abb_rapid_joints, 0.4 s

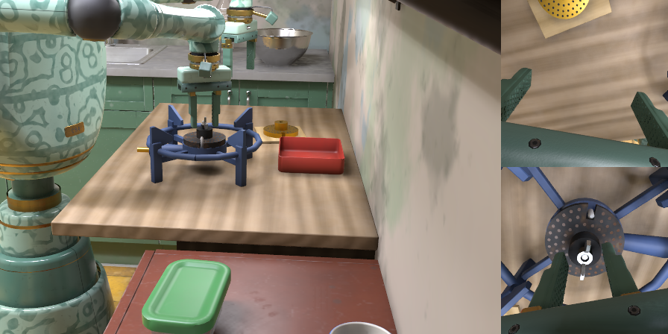R joints 96 -14 -99 72 -117 97 -80, 403 143 114, -1 0 -100, -69 -73 0, 38. L joints 84 89 -73 124 130 -115 74, 344 413 186, 0 1 -100, 0 -100 -1, 110. Torso joints 353. Base. Camera 1098 -969 473, -43 84 -34, 88 47 2
T_ROB_R: MoveAbsJ [95.9,-13.8,-99.4,72.4,-116.7,97.1,-80.2], vmax, fine, tool0;
T_ROB_R: g_MoveTo 38.1;
T_ROB_L: MoveAbsJ [83.9,89.1,-73.2,124.4,130.5,-115.5,73.7], vmax, fine, tool0;
T_ROB_L: g_MoveTo 110.0;
Set_torso [352.8];
Set_base [0.0,0.0,0.0];

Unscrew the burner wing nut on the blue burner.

T_ROB_R: MoveAbsJ [95.7,-13.6,-99.5,72.7,-116.8,96.9,-80.0], vmax, fine, tool0;
T_ROB_R: g_MoveTo 0.0;
Set_base [0.1,0.0,0.0];
